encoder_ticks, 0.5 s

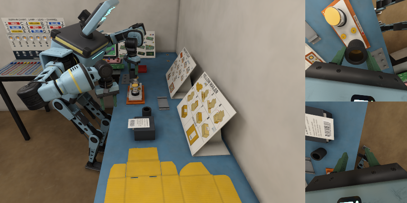R joints 114 79 -72 121 -83 102 -85, 397 -392 167, 0 0 -100, -79 -61 0, 53. L joints 135 25 -95 116 -74 85 153, 394 57 169, 0 0 -100, -89 46 0, 58. Torso joints 401. Base. Camera 768 -1100 700, -16 82 -55, 98 20 1
3341,2945,1223,3424,1102,3214,1079,53,3585,2328,963,3370,1202,3013,3785,58,401,0,0,2048

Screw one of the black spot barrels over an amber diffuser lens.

3341,2945,1223,3424,1102,3214,1078,53,3574,2371,952,3384,1185,3014,3756,54,401,0,0,2048
